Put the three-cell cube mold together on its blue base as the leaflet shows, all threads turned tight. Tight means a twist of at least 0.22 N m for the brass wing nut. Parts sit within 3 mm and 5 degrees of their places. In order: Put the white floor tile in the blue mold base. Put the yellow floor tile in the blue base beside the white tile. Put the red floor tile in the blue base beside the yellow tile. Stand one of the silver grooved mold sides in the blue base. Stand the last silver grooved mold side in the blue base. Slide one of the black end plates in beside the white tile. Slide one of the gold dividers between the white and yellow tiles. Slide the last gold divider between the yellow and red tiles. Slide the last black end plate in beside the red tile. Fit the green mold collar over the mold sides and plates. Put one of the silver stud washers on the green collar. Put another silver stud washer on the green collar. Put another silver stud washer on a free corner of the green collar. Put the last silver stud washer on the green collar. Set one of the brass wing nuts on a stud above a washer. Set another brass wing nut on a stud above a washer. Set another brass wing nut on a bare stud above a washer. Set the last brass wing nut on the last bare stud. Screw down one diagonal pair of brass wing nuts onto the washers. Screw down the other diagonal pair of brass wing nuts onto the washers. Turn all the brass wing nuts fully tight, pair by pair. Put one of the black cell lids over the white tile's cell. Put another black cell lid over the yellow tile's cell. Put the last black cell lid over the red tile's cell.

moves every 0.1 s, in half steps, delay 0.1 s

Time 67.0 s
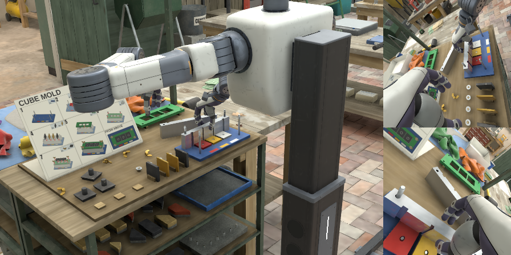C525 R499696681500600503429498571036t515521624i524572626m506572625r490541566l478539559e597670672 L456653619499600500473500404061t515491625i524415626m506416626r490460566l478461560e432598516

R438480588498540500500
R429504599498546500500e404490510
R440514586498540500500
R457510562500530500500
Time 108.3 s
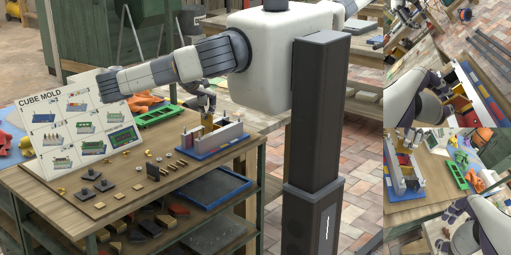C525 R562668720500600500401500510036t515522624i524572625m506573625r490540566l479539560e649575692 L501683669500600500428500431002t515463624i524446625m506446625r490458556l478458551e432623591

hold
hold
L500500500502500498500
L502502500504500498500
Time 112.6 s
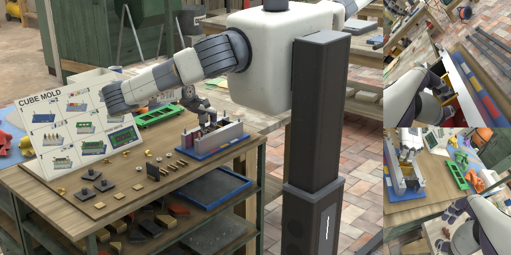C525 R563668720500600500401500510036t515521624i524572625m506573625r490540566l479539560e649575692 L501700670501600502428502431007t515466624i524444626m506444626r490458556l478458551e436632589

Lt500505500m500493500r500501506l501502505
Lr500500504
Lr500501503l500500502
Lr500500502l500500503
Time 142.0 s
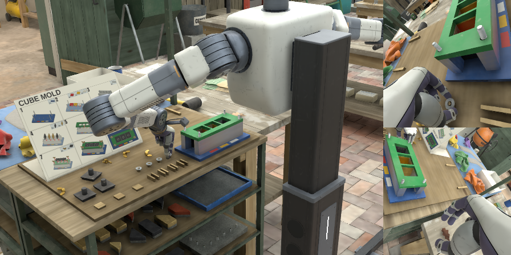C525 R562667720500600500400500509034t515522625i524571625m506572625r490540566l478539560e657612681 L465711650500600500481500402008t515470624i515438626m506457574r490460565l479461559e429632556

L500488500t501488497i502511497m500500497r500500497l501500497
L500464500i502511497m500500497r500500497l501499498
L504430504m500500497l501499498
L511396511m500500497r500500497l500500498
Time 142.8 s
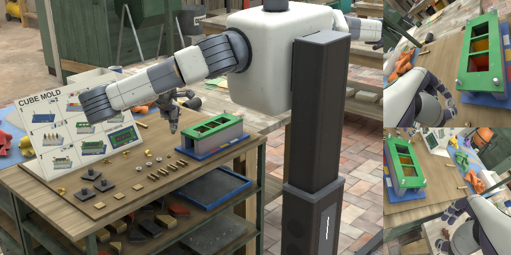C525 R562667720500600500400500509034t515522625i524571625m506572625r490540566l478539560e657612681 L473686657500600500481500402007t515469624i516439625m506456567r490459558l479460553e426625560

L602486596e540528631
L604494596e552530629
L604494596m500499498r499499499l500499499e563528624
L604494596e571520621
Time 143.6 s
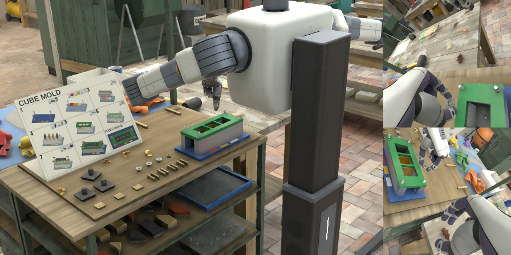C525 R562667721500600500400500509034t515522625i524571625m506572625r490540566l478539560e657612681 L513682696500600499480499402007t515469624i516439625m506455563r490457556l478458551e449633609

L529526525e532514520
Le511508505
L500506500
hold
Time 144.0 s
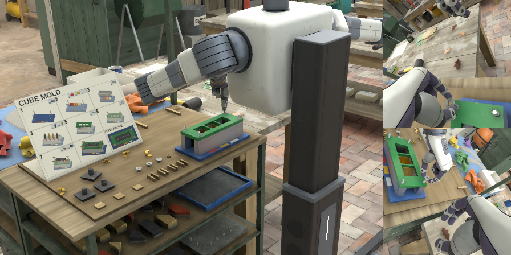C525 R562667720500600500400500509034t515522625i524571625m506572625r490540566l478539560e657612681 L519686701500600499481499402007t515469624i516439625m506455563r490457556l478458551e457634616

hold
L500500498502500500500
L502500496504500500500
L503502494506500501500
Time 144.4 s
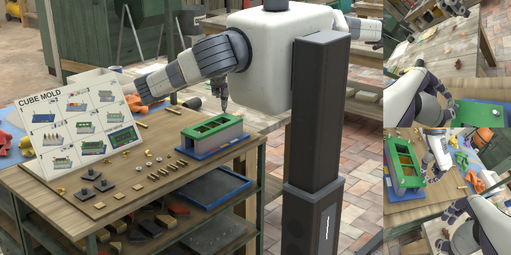C525 R562667721500600500400500509034t515522625i524571625m506572625r490540566l478539560e657612681 L519686700500600500481500402007t515469624i516439625m506455563r490457556l478458551e457634616

L500506496
L500508498
L500510500
L500510500
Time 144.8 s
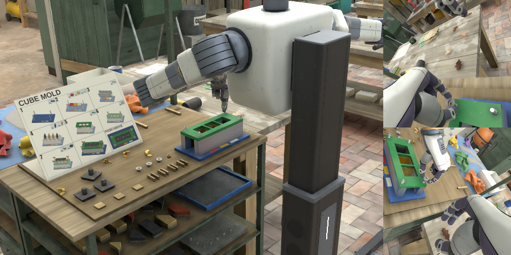C525 R562667720500600500400500509034t515522625i524571625m506572625r490540566l478539560e657612681 L519687700500600503481502402007t515469624i516439625m506455563r490457556l478458551e457636615

L500510500
L500510500
L500510500
L500510500
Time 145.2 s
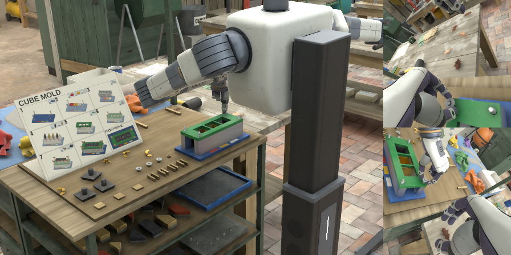C525 R562667720500600500400500509034t515522625i524571625m506572625r490540566l478539560e657612681 L519689700500600502481502402007t515469624i516439625m506455563r490457556l478458551e457637614

L500508500
L500508500
hold
hold
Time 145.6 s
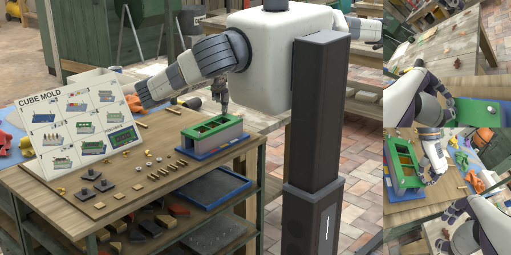C525 R562667720500600500400500509034t515522625i524571625m506572625r490540566l478539560e657612681 L519691700500600503481502402007t515469624i516439625m506455563r490457556l478458551e458638614

L500500500
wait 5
Lt501494498i501506498
Lt500499500i500501500
Lt500502500i500498500
Lt500504500i500496500
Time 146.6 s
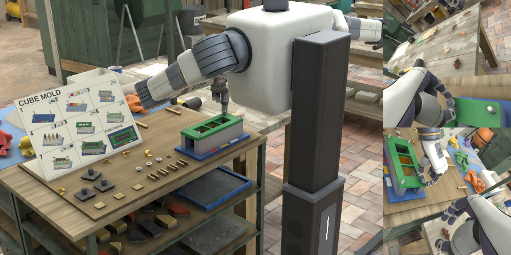C525 R562667720500600500400500509034t515522625i524571625m506572625r490540566l478539560e657612681 L519690700500600502481502402009t515470624i516437626m506455563r490457556l478458551e458638614

Lt500508500i500492500m500500502r500501502l500501501
Lt500508500i499493500m500501505r500502504l501502503
Li499496500m500500506r500504505l501502505
Lt500504500m500500506r500502506l500501503
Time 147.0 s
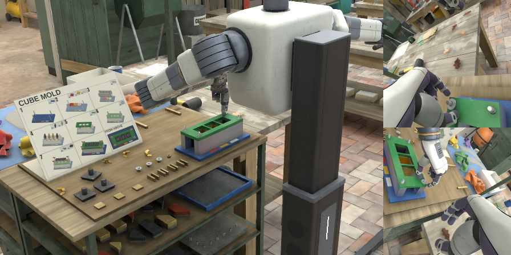C525 R562667720500600500400500509034t515522625i524571625m506572625r490540566l478539560e657612681 L519690700500600502481502402019t515477624i515430626m506456566r490458559l478460553e458638614

Lt500502500m500500503r500500504
Lm500500502r500499503l500500502
L498490500m500500502r500500502
L496470498t500499500r500500502
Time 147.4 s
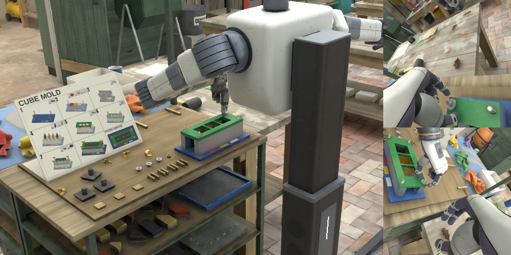C525 R562667720500600500400500509034t515522625i524571625m506572625r490540566l478539560e657612681 L519690700500600502481502402022t515479624i515429626m506456570r490459564l478461556e458638614

L478456481t500498500m500500502r500500502l501500502
L445464450m500500502
L416480422t500498500
L401494409498500498500m500500502l500500501e416484404
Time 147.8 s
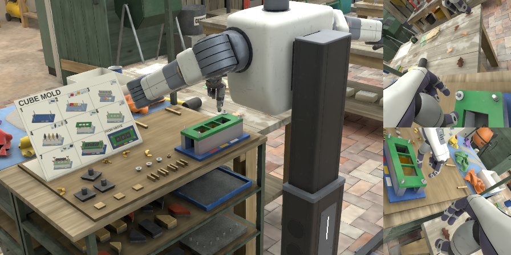C525 R562668721500600500400500509034t515522625i524571625m506572625r490540566l478539560e657612681 L513684694499600503481502402020t515478624i515429626m507456573r490459566l479461559e452635610

L400500406e419480394
L400502406498500500500e428476387
L401504409e439476383
L399504408498500500500e447468379
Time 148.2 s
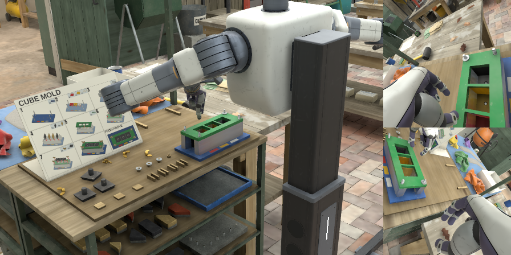C525 R562667720500600500400500509034t515522625i524571625m506572625r490540566l478539560e657613681 L492683675500600502481502402019t515477624i515429626m507456574r490459566l479461559e436632589

L400506406e455462376
L400504406498500500500
L401510409
L405518411496500500500
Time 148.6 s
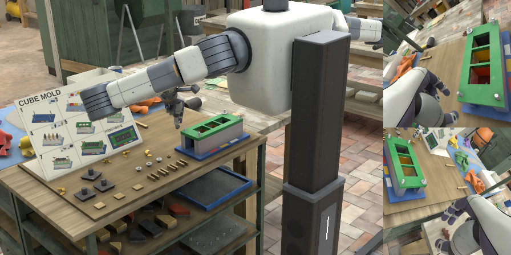C525 R562667720500600500400500509034t515522625i524571625m506572625r490540566l478539560e657613681 L472684656500600502481502402019t515477624i515429626m507456574r490459566l479461559e426625564

L420538425
L442566445
L465582468
L485576486
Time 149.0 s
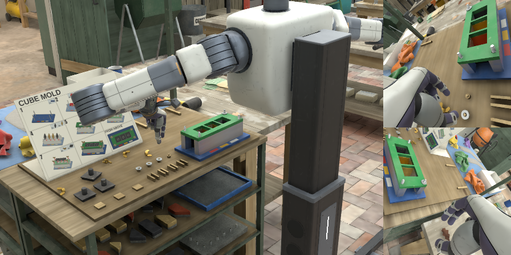C525 R562667720500600500400500510034t515522625i524571625m506572625r490540566l478539560e657612681 L458694643501600500481500402019t515477624i515429626m507456574r490459566l479461559e425620546

L494552497
L500528500
hold
hold
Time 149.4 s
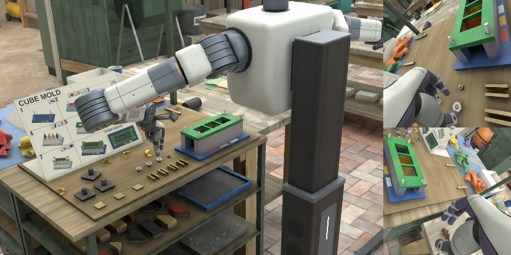C525 R562667721500600500400500509034t515522625i524571625m506572625r490540566l478539560e657612681 L457703642501600500481500402019t515477624i515429626m507456574r490459566l479461559e427624545

hold
L498516502
L496534504500500502500
L496544502e504514515
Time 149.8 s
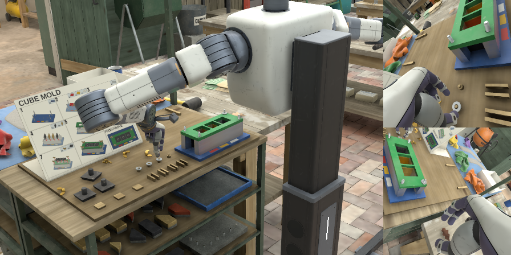C525 R562667720500600500400500509034t515522625i524571625m506572625r490540566l478539560e657612681 L456705642500600500481500402019t515477624i515429626m507456574r490459566l479461559e427624546

L498538502
L498524502
hold
hold
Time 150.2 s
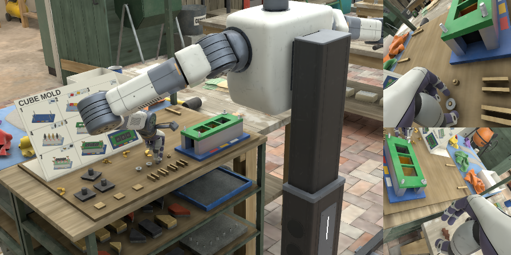C525 R562667720500600500400500509034t515522625i524571625m506572625r490540566l478539560e657612681 L456711642500600500481500402019t515477624i515429626m507456574r490459566l479461559e428627548

hold
Lt500496500i500506500
hold
Lt500496500i500507500
Lt500496500i501507500
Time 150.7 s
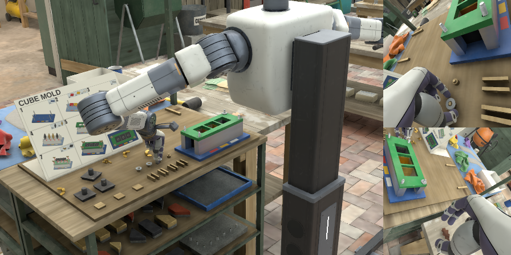C525 R562667720500600500400500509034t515522625i524571625m506572625r490540566l478539560e657612681 L456711642500600500481500402013t515474624i515434626m507456574r490459566l479461559e428627548

Lt500496500i501507500
Lt500496500i501507500
Lt500497499i500505498m500500499
Lt500492498i501509497m500500497r500500498l500500498
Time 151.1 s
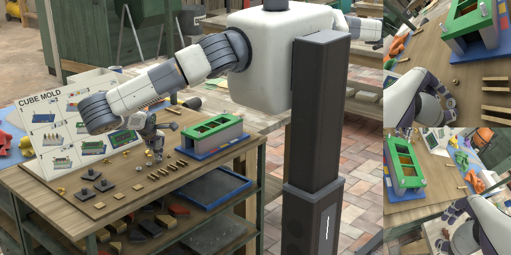C525 R562667720500600500400500509034t515522625i524571625m506572625r490540566l478539560e657612681 L456711642500600500481500402009t515472625i516439627m507456574r490459566l479461559e428627548

Lt501488496i502511495r500500497l501500497
Lm500500497
L500486500t501487496i502512496m500500497r500500497l501499498
L500464500t501488497m500500497r500500497l500500498
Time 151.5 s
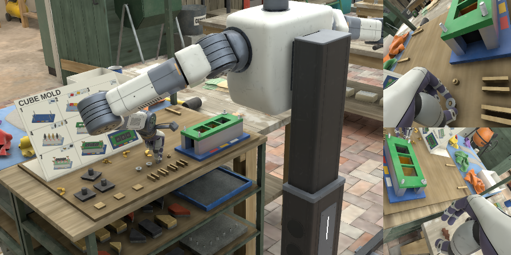C525 R562667720500600500400500509034t515522625i524571625m506572625r490540566l478539560e657612681 L456711642500600500481500402008t516471624i516440625m507456571r490460563l479461557e428627548

L506428503m500500497l500500498
L513396508m500500497r500500497l500500498
L538388522
L570406540m500500497r500499497l500499498
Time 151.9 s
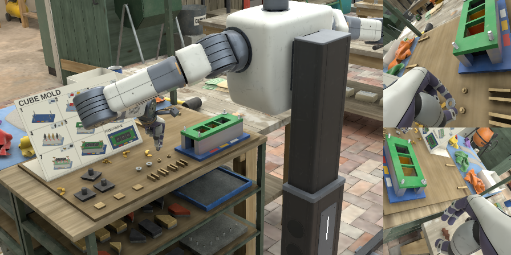C525 R562667720500600500400500509034t515522625i524571625m506572625r490540566l478539560e657612681 L457695643499600500481500402008t516471624i516440626m507456567r490460560l479460554e426622546

L600436557e497516580
L613466569m500500497r500499498l500499498e508536606
L621486572e521546619
L625492572e536552627
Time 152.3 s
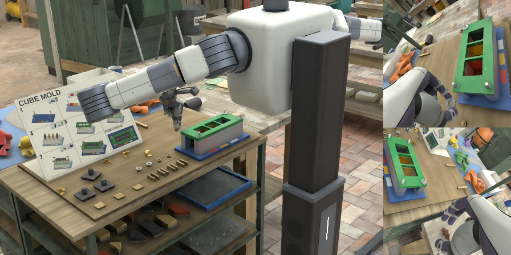C525 R562667720500600500400500509034t515522625i524571625m506572625r490540566l478539560e657612681 L477684654500600500481500402008t516471624i516440626m507456564r490459557l478459552e426624559

L623494570m500499499r499499499l500499499e546548626
L623496570e559544625
L623494572e567536622
L623494572e577530619
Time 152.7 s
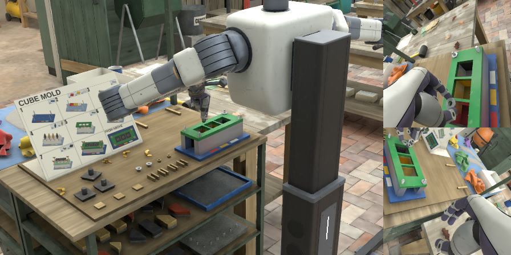C525 R562667720500600500400500509034t515522625i524571625m506572625r490540566l478539560e657612681 L502683669500600500481500402008t516471624i516440626m507455563r490458556l478458551e435634584

L623494570e586522612
L621494568e593516605
L600502557
L568520538
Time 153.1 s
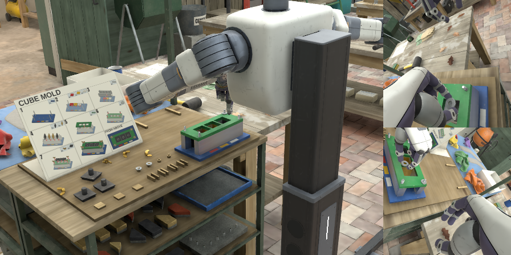C525 R562667721500600500400500509034t515522625i524571625m506572625r490540566l478539560e657612681 L526682682499600500481499402008t516471624i516440626m507455563r490458556l478458551e451638607

L534524520
L511516505
hold
hold
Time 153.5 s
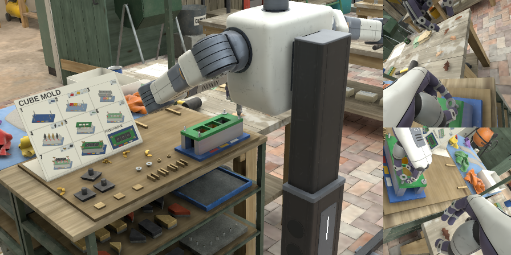C525 R562667720500600500400500509034t515522625i524571625m506572625r490540566l478539560e657612681 L533685686500600500481500402008t516471624i516440626m507455563r490458556l478458551e460641614

hold
hold
L498502502502500496500
L496502502503500494500
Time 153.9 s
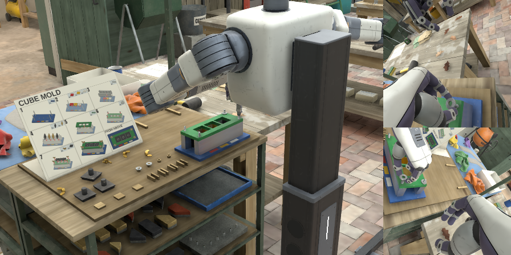C525 R562667720500600500400500509034t515522625i524571625m506572625r490540566l478539560e657612681 L533685686500600500481500402008t516471624i516440626m507455563r490458556l478458551e460641613

L496506502
L498508500
L500512500
L500510500
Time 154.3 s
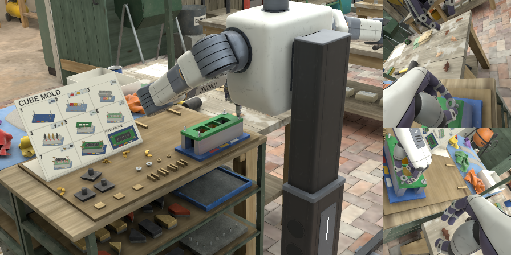C525 R562667720500600500400500509034t515522625i524571625m506572625r490540566l478539560e657612681 L532687686502600501481502402008t516471624i516440626m507455563r490458556l478458551e459642612

L500510500
L500510500
L500512500
L500512502
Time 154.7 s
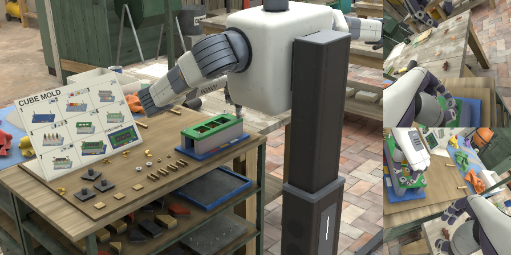C525 R562667720500600500400500509034t515522625i524571625m506572625r490540566l478539560e657612681 L532689686502600501481501402008t516471624i516440626m507455563r490458556l478458551e460643611

L500510500
L500510500
hold
hold
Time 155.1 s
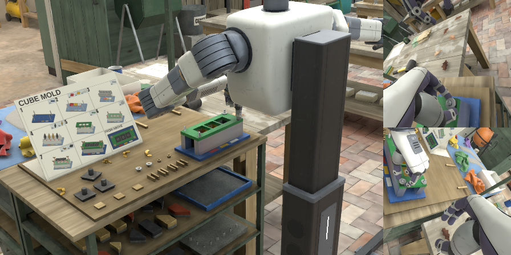C525 R562667720500600500400500509034t515522625i524571625m506572625r490540566l478539560e657612681 L532691687502600501481502402008t516471624i516441625m507455563r490458556l478458551e460644611

L500500500
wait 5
Lt501492498i501507498
Lt500499500i500501500
Lt500502500i500498500
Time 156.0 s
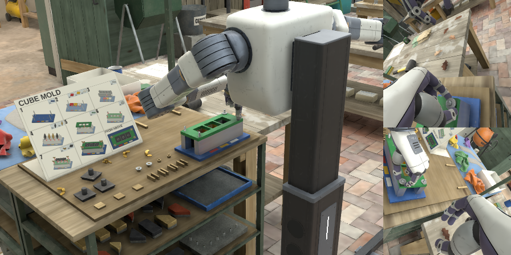C525 R562667720500600500400500509034t515522625i524571625m506572625r490540566l478539560e657612681 L532691687502600501481502402009t516471624i516440626m507455563r490458556l478458551e460644611

Lt500504500i500496500
Lt500507500i500490500m500500502r500501501l500501501
Lt499507500i499491500m500499504r500503503
Lm500501505r500501506l501502505
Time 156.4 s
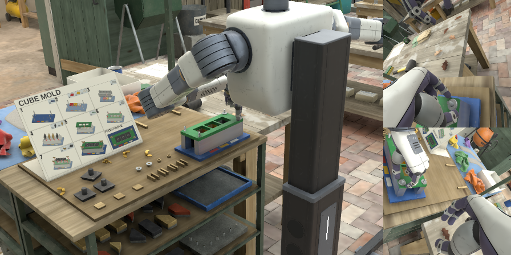C525 R562667720500600500400500509034t515522625i524571625m506572625r490540566l478539560e657612681 L532691687502600501481502402018t516476624i516433626m507455564r490459557l478459551e460644611

Li500499499m499500506r500500505l501501503
Lt500498500m499501505r500500503l501501506
Lt500497500m500500503r500500502
L498492500m500500502r500500502l500501504
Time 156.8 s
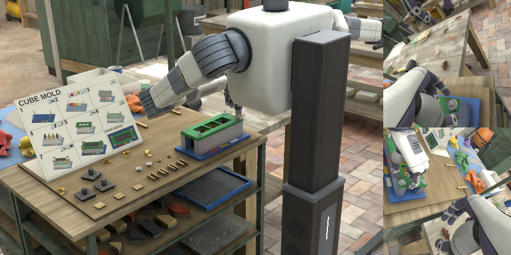C525 R562667720500600500400500509034t515522625i524571625m506572625r490540566l478539560e657612681 L532691687502600501481502402021t515479624i515430625m506455571r490460562l479460557e460644611

L494472497m500500502r500500502
L477458485r500500502
L442462463r500500502
L408476442m500500501
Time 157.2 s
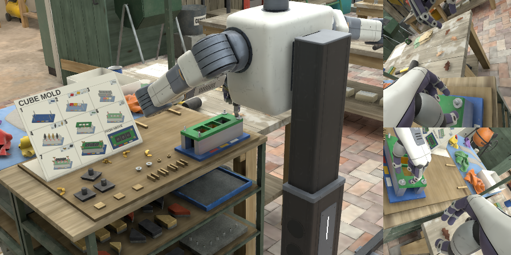C525 R562667721500600500400500509034t515522625i524571625m506572625r490540566l478539560e657612681 L529685685502600501481502402019t515477624i515430625m506456573r490460565l478461559e458642610

L387490431e410476408
L385500427m500501501e413472398
L383504427m500501501e422468389
L385504427e430462384
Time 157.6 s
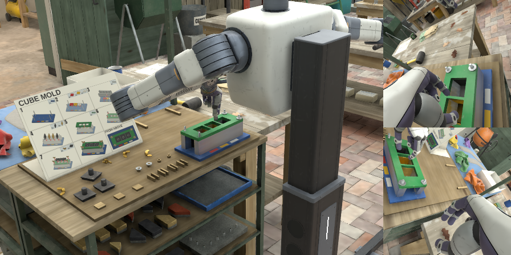C525 R562667720500600500400500509034t515522625i524571625m506572625r490540566l478539560e657612681 L507683671502600502481502402019t515477624i515430625m506456574r490460566l478461560e442638594

L383502427498500502500
L385504427
L383504427
L383504427
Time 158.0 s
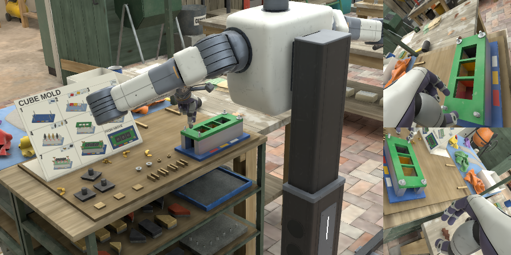C525 R562667720500600500400500509034t515522625i524571625m506572625r490540566l478539560e657612681 L484684656501600501481501402019t515477624i515430625m506457574r490460566l478461560e429630570

L383504429500500502500
L387508429
L391516432e498444411
L402536439
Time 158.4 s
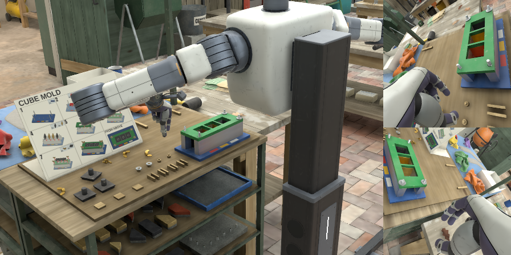C525 R562667720500600500400500509034t515522625i524571625m506572625r490540566l478539560e657612681 L461685642501600501481501402019t515477624i515430625m506457574r490460566l478461560e425619546

L428562458
L457580473
L481576488
L494556497
